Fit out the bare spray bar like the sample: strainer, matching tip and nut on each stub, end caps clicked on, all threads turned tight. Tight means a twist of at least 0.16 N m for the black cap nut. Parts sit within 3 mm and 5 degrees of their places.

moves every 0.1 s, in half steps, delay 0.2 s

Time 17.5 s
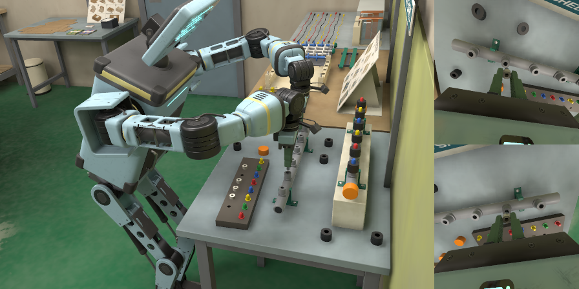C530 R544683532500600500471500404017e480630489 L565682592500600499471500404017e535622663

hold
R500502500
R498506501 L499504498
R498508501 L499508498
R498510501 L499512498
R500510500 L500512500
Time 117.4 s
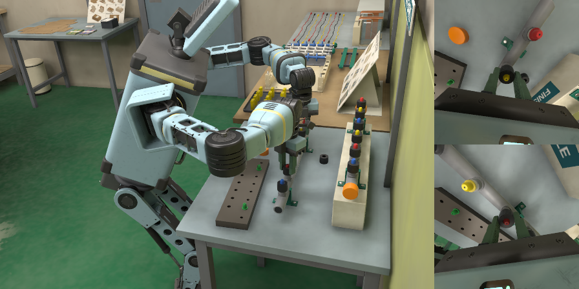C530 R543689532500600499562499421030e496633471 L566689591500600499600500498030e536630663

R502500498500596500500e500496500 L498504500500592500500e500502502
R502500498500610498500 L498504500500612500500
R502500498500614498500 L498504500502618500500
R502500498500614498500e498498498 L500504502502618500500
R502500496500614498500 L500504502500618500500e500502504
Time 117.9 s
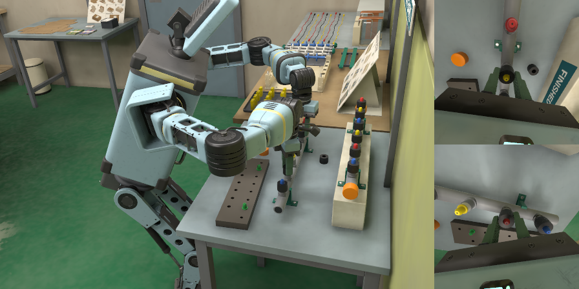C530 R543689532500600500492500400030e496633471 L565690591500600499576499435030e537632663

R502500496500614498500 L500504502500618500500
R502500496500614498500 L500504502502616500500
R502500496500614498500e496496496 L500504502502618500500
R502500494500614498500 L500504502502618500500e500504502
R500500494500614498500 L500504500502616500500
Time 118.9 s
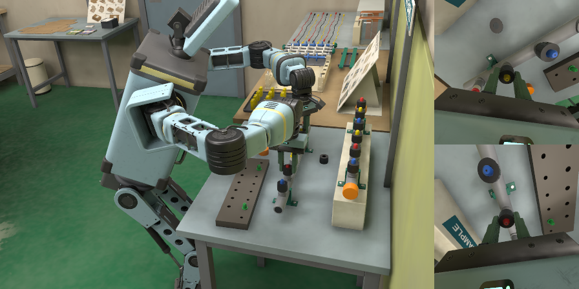C530 R544690532501600500419500559030e496631471 L566690592500600499402500478030e537634664

R498500496498614500500 L500504500502618498500
R496500496500614500500 L500504500502618498500
R496500496500614500500e498496498 L500504498500618498500e500504500
R496500496500614500500 L500504498500616500500
R496500498500614500500 L500504498500618500500
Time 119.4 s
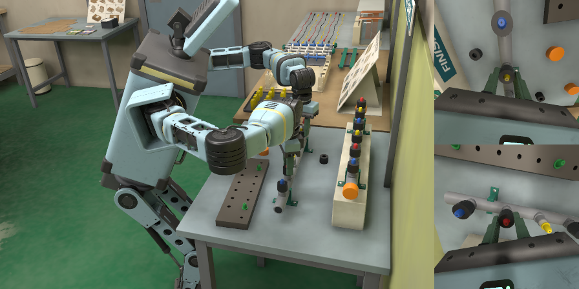C530 R544690532501600500512500599030e496631471 L566690592500600499436501577030e537635664

R496500498500614500500e500496500 L500504498500618498500e500502502
R496500498500614500500 L500504498500618498500
R498500500500614500500 L498504498500618500500
R498500500500614498500e498496500 L498504500500618500500e500502502
R498500500500604498500 L498504500500608500500
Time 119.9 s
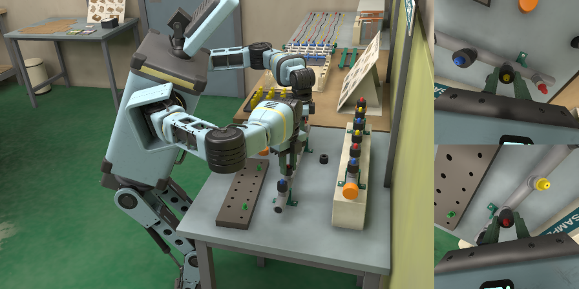C530 R544690532501600499593500538030e496631471 L566690592500600499540501592030e537636663

R498500500500566498500 L498504500502568500500
R500500500 L498504500500526500500
hold
hold
L500500500
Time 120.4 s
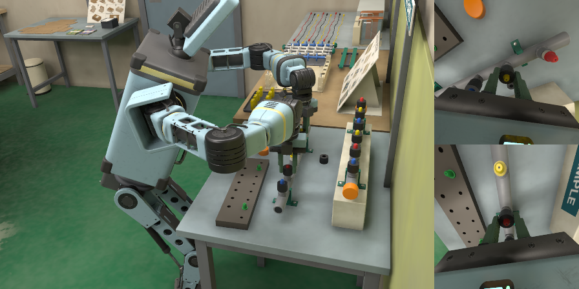C530 R544690532500600499597499477030e496630471 L566690591500600499586500550030e537636664

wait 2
R500500500
R500500500500500500510 L500500500500498500510
R500500500500488500509 L500502500500488500509
R500500500500470498500 L500502500500472500500
R500500500500440498500 L500502500500440500500
R500500500500410500500 L500500500500408500500e500496500
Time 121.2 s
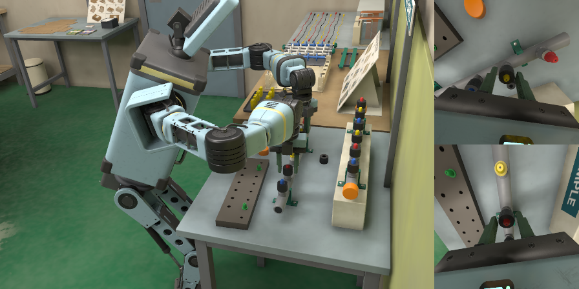C530 R544690532500600499599500484039e496630471 L566690592500600499583500556039e537636664

R500500500500394502500 L500500500500392500500
R500500500500390500500e498498498 L500498500500386500500
R500502500500390500500 L500500500500388500500e500498500
R500500500498390500500 L500500502500388500500
R500498500498390500500 L500498500500388500500
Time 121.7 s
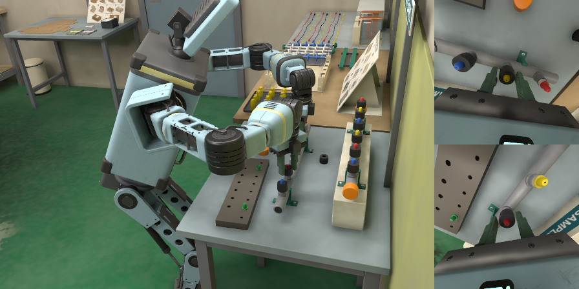C530 R544690532501600500574500567039e496631471 L566690591500600499506501600039e537636663

R500502500500390502500 L500502500500388500500e500498498
R500500500500390500500 L500500500500388500500
R500500500500388500500 L500500500500388500500e500494498
R500500500500390500500 L500502500500388500500
R500500500500390500500e500496502 L500500500498388500500
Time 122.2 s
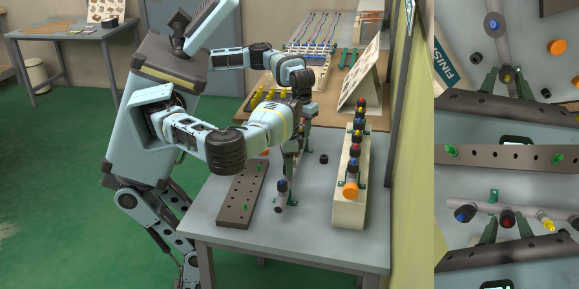C530 R544690532501600499479501598039e496632471 L566690592501600500416501554039e537636663

R500500500500390500500 L500500500498388500500
R500500502500390500500 L500500500500388500500
R500502500498390502500 L498502500500388500500e502496498
R500500498498390500500e502496502 L500498500500388500500
R500500500500390500500 L500498502500388500500
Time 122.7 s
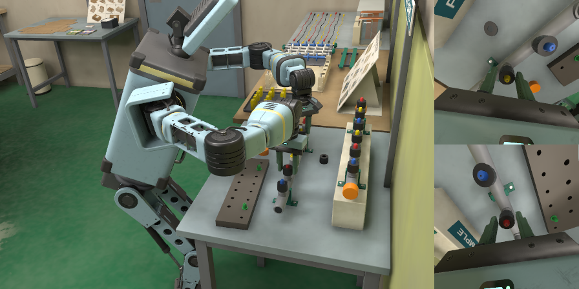C530 R544690532501600500405501531039e496633471 L566690592501600500412500453039e537635663

R500498500500390500500 L500498500500388500500
R500502500500390502500 L500502500498388500500e500496502
R500500500500388502500 L500502500498386500500
R500500500498388500500e502498502 L500500500500388500500
R500500500498390500500 L500500500500388500500
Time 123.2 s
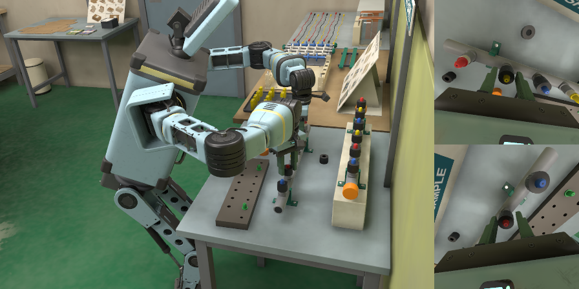C530 R544690532501600500426500433039e496633471 L566690592501600500498500400039e537634663

R500500500500390500500 L500498500500388500500e500494498
R500500500500390502500 L500500500498388500500
R500500500500390502500 L500500500498388500500
R500500500500392500500e500498500 L500502500500390500500e500496498
R500500500500416500500 L500500500500414500500
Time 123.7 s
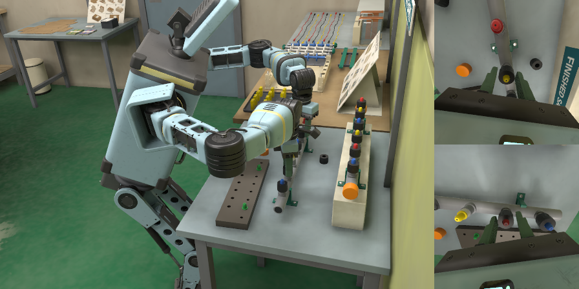C530 R544690532501600500520500402039e496634471 L566690592500600499586499450039e537634664

R500500500498448500484 L500498500500448500484
R500500500498484500500 L500500500500484500500
R500500500500516500500 L500502500500516500500
R500500500502556500500 L500502500500556500500e500498500
R500500500500592498500 L500502500500592500500
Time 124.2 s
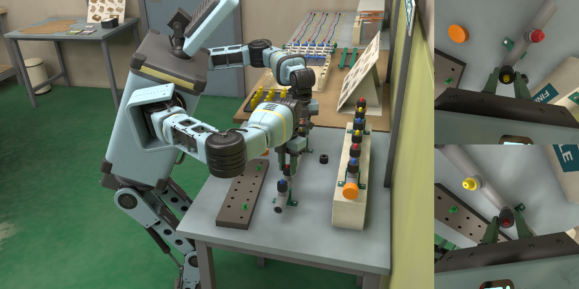C530 R543690532501600499565499424030e496633471 L566690592500600499600500499030e537633663

R502500498500612498492e498494498 L500502500500610500492
R502500498502614500500 L500502500502614500500e500506498
R502500498500616500500 L500502500502616500500
R502500498500616498500 L500502500500616500500e500500500
R502500496500616498500 L500502500500616500500
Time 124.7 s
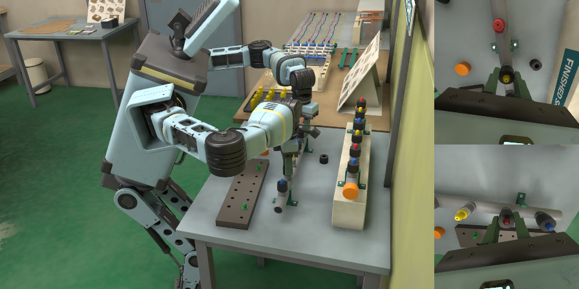C530 R543690532500600499480499402030e496632471 L566690592500600500560499420030e537634663

R502500496500616498500 L500502500502616500500
R502500496500616498500 L500502500502614500500e500502500
R500500496500616498500e498496500 L500502500502616500500
R500500496500616498500 L500502500502616500500
R500500494500616498500 L500502500502616500500
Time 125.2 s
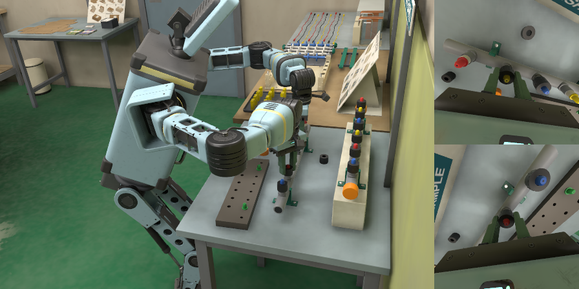C530 R544690532500600499404500473030e497632472 L566690592501600499457500410030e537634663

R500500494500616498500e496494498 L500502500502616500500
R498500494500618498500 L500502500502616500500
R498500494498616498500 L500502500502614498500e500500504
R498500496498616500500 L500502500500614498500
R498500496498616500500e500494500 L500502500502616500500
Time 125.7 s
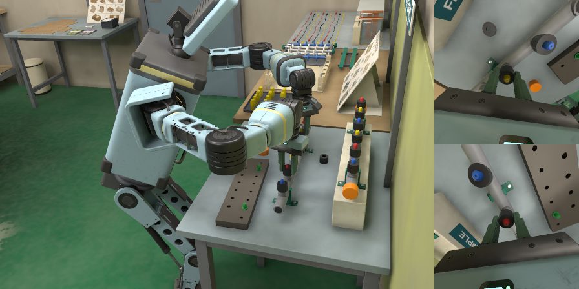C530 R544690532501600500432500573030e496632471 L566690592500600499400500497030e537635663

R496500496498616500500 L500502500502618498500
R496500496500616500500 L500502500500616498500e500498502
R496500496500616500500 L500502500500614500500
R496500498498614500500 L500502500500614500500
R496500498500616500500e500494500 L500502500500616500500e500500500
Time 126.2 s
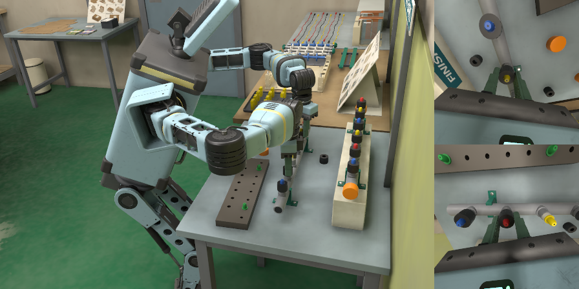C530 R544690532501600500534500594030e496632471 L566690592500600499451501587030e537636663

R496500498500616500500 L500502500500618500500
R498500498500616500500 L500502500500616500500
R498500500500616500500e500496500 L500502500500614500500e500500500
R498500500500614500500 L500502500500614500500
R498500500500576500500 L500502500500578500500
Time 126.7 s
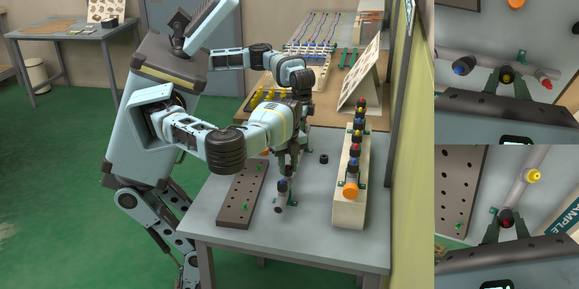C530 R544690532501600499599499514030e496631471 L566690592500600499555501583030e537636664

R500500500500530500500 L500502500500530500500
hold
hold
R500500500500484500510 L500502500500484500510
R500500500500464500509 L500500500500464500509
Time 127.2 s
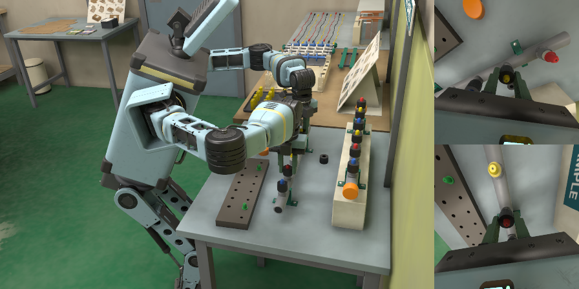C530 R544690532500600499595499469030e496631471 L566690592500600499586500550030e537637664

R500500500500432500500 L500500500500432500500e500496500
R500500500500404500500 L500498500500402500500
R500500500500390500500e498498498 L500498500500388500500
R500500500500388500500 L500500500500388500500e500496500
R500500500500388500500 L500500500500390500500
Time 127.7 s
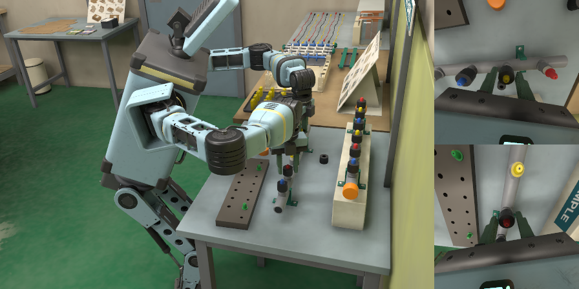C530 R544690532501600500596500527039e496631471 L566690592500600499543501590039e537637664

R500500500500388500500 L500498498500388500500
R500500500498388500500 L500500498500386500500e500496498
R500500500498388500500 L500500500500388500500
R500500500500388500500e500494502 L500500502500388500500
R500500500500386502500 L500500500500386500500
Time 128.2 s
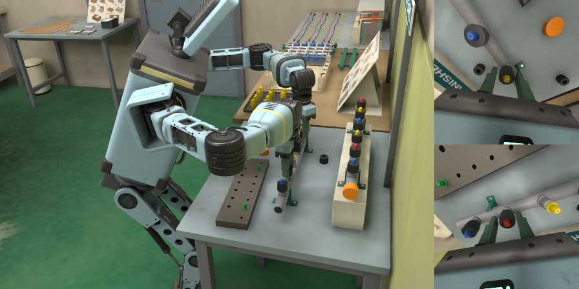C530 R544690532501600499524501597039e496632471 L566690591501600499442501582039e537636663

R500500500500388500500 L500500500500388500500
R500504500500388500500 L500504500500388500500e502498498
R500498500500388500500e502500502 L502498500500388500500
R500498500498388502500 L500498500500388500500
R500498500500388500500 L500498500500388500500
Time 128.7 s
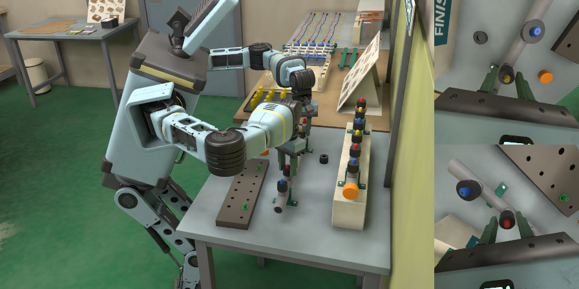C530 R544691532501600500426501567039e496632471 L566691592501600500401501489039e537635663

R500502500500388500500 L498502500500388500500e500498500
R500500500500388500500e498498498 L500500500500388500500
R500500500500388502500 L500500500500388500500
R500500500498388502500 L500500500498388498500e500496502
R500500500498388500500 L500500500498388498500
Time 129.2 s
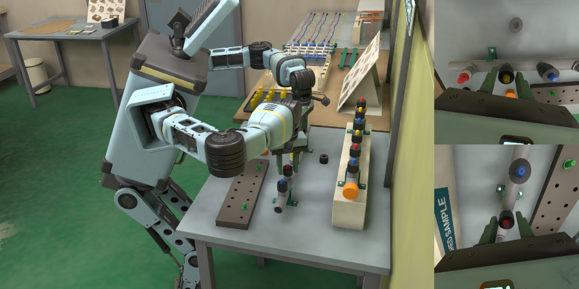C530 R543690532501600500405501468039e496633471 L566690592500600500461500408039e537635663

R500500500500386500500 L500500502500386500500
R500502500500388502500e498498500 L500500500500388502500e500494498
R500500500500388502500 L500500498498388500500
R500498500500388500500 L500500500498388498500
R500500500500388500500 L500502502500388500500e500496500
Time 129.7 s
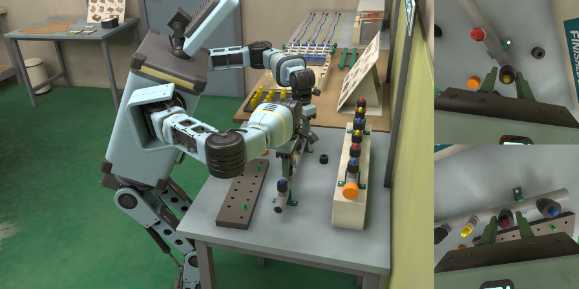C530 R544690532501600500482500402039e496633471 L566690592500600500562500421039e537633663

R500500500498392500500 L500500500500392500500
R500500500498422500500e502496502 L500498498500422500500
R500500500500456500484 L500500500500456500484
R500500500500490500500 L500500502500490500500
R500502500500522500500 L500502500500522500500
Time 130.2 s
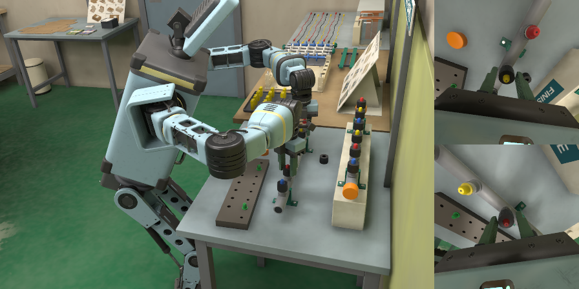C530 R544690532501600499565499424038e496633471 L566690591501600500600499498037e537633663

R500502498500564500500 L500502502500564500500
R500502498500598500500e500496500 L500502502500598500492e500500504
R500502498500614500492 L500502502502612500500
R500502498500618500500 L500502502502616500500
R500502498500618500500e498498498 L500502500502616500500e500504500
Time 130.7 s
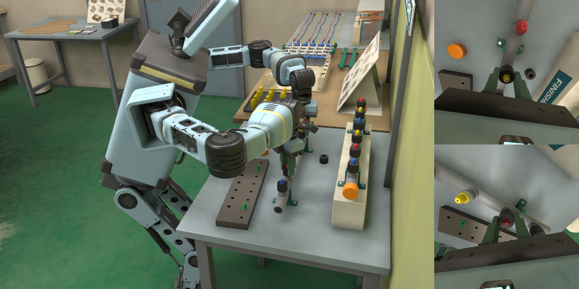C530 R544690532501600499520499402030e496633471 L566690591501600499587499450030e537633663

R500502498500618498500 L500502500502618500500
R500502496500616498500 L502502500502616500500
R500502496500618498500e496498498 L502502500502616500500e500500498
R500502496502618498500 L502502500502616500500
R500502496502618498500 L502502500502616500500
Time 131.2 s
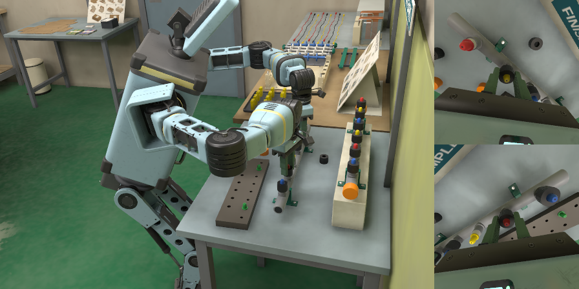C530 R544690532500600499422500437030e497633471 L566690592501600499495499400030e537635664

R500502496500618498500e498496498 L502502500502616500500e500500498
R500502496500616498500 L502502500502614498500
R498502496500618498500 L502502500502616498500
R498502496500618498500e498496498 L500502500502616498500e500500498
R498502496500618500500 L500502500502616498500
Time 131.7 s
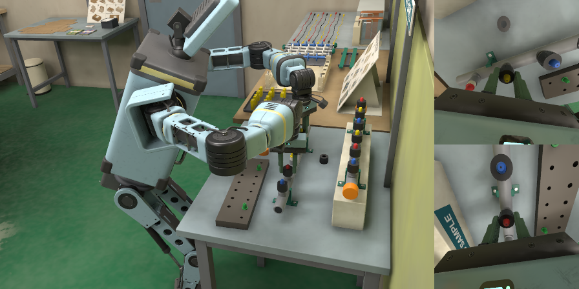C530 R544690532501600500408501540030e496633471 L566690592500600499409500458030e537636664

R498502496500618500500 L500502498502616498500
R498502496500618500500 L500502498500616498500e500500498
R498502496500618500500 L500502498500616498500
R498502496500616500500e500494502 L500502498500614498500
R498502498500616500500 L500502498500616500500
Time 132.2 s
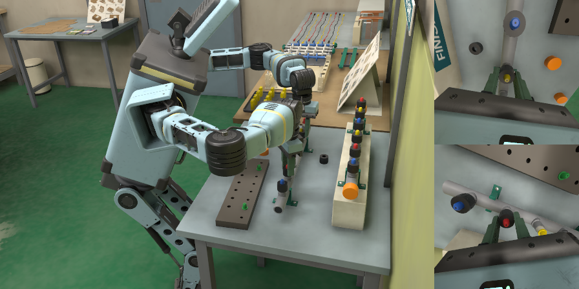C530 R544690532501600500495500600030e496632471 L566690592500600499422500562030e537636663

R498502498500618500500 L500502500500616500500
R498502498500618498500 L500502500500616500500e502502502
R498502498500616498500e498498498 L498502500500616500500
R498502498500616498500 L498502500500616500500
R498502498502618500500e496492498 L498502500500616500500
